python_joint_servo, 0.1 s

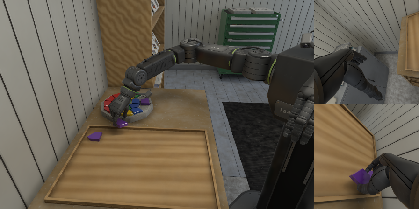R joints 93 90 -103 92 91 -40 -20, 494 -537 73, 8 -18 -98, 96 29 2, 21, tips 13 16 104, 13 61 105, 5 38 53, -8 34 48, -18 35 43. L joints 154 29 -113 120 106 -71 84, 409 43 340, 0 0 -100, -100 0 0, 81, tips 13 10 103, 18 -89 104, 3 -90 105, -11 -90 102, -24 -88 86. Torso joints 665. Base. Camera 838 131 586, -54 -67 -51, -77 64 -1
right.servo_j([1.625, 1.579, -1.792, 1.603, 1.581, -0.707, -0.344])
right.gripper.move(0.021)
right.move_thumb(0.013, 0.016, 0.104)
right.move_index(0.013, 0.061, 0.105)
right.move_middle(0.005, 0.038, 0.053)
right.move_ring(-0.008, 0.034, 0.048)
right.move_little(-0.018, 0.035, 0.043)
left.servo_j([2.693, 0.508, -1.979, 2.100, 1.857, -1.231, 1.463])
left.gripper.move(0.081)
left.move_thumb(0.013, 0.010, 0.103)
left.move_index(0.018, -0.089, 0.104)
left.move_middle(0.003, -0.090, 0.105)
left.move_ring(-0.011, -0.090, 0.102)
left.move_little(-0.024, -0.088, 0.086)
torso.move(0.665)
base.move(0.000, 0.000, 0.000)

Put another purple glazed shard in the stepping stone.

right.servo_j([1.610, 1.769, -1.780, 1.850, 1.080, -0.771, 0.365])
right.gripper.move(0.006)
right.move_thumb(0.014, 0.031, 0.102)
right.move_index(0.014, 0.046, 0.102)
left.servo_j([2.693, 0.508, -1.979, 2.099, 1.857, -1.231, 1.461])
base.move(0.000, 0.000, 0.001)
